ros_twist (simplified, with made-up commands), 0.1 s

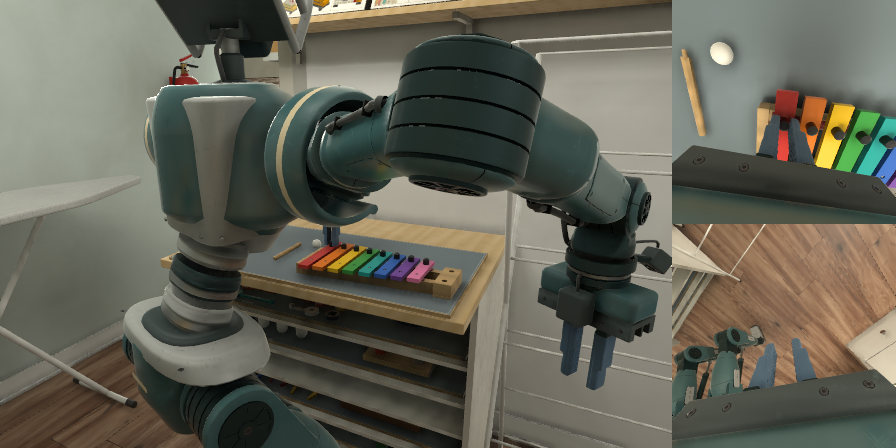R 189 -499 125, 0 0 -100, -21 -98 0, 23. L 407 215 67, -1 0 -100, 24 -97 0, 14. Base. Camera -348 -666 460, 63 72 -29, 75 -66 -2

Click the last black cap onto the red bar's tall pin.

right_twist: {linear: {x: 0.000, y: 0.000, z: 0.000}, angular: {x: 0.00, y: 0.00, z: 0.00}}
right_gripper: {position: 0.023}
left_twist: {linear: {x: -0.001, y: 0.000, z: -0.009}, angular: {x: 0.04, y: 0.01, z: 0.00}}
left_gripper: {position: 0.024}
cmd_vel: {linear: {x: 0.000, y: 0.000}, angular: {z: 0.00}}
